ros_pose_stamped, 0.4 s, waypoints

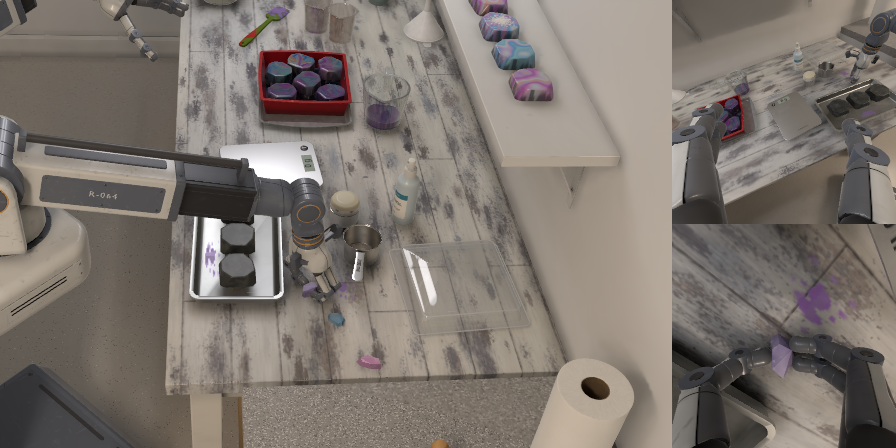R 471 -512 0, 10 -5 -99, -5 -100 5, 17, tips 0 -20 129, 12 13 130, -12 16 130. L 584 5 317, 42 -76 -50, -90 -38 -20, 126, tips 0 75 145, 12 -74 147, -12 -74 147. Camera -533 -1256 1308, 61 43 -67, 63 -77 8
right_pose: {position: {x: 0.4706, y: -0.5120, z: -0.0005}, orientation: {x: 0.998, y: -0.024, z: 0.053, w: 0.025}}
right_gripper: {position: 0.0173}
right_thumb: {thumb_x: 0.0000, thumb_y: -0.0199, thumb_z: 0.1287}
right_index: {index_x: 0.0115, index_y: 0.0133, index_z: 0.1303}
right_middle: {middle_x: -0.0115, middle_y: 0.0156, middle_z: 0.1299}
left_pose: {position: {x: 0.5841, y: 0.0053, z: 0.3169}, orientation: {x: 0.691, y: -0.521, z: 0.459, w: 0.201}}
left_gripper: {position: 0.1261}
left_thumb: {thumb_x: 0.0000, thumb_y: 0.0752, thumb_z: 0.1454}
left_index: {index_x: 0.0115, index_y: -0.0741, index_z: 0.1465}
left_middle: {middle_x: -0.0115, middle_y: -0.0741, middle_z: 0.1465}

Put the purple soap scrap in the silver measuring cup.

right_pose: {position: {x: 0.4704, y: -0.5119, z: 0.0050}, orientation: {x: 0.998, y: -0.024, z: 0.053, w: 0.025}}
right_gripper: {position: 0.0019}
right_thumb: {thumb_x: 0.0000, thumb_y: -0.0171, thumb_z: 0.1278}
right_index: {index_x: 0.0115, index_y: 0.0103, index_z: 0.1296}
right_middle: {middle_x: -0.0115, middle_y: 0.0126, middle_z: 0.1296}
left_pose: {position: {x: 0.5844, y: 0.0049, z: 0.3168}, orientation: {x: 0.691, y: -0.521, z: 0.459, w: 0.201}}
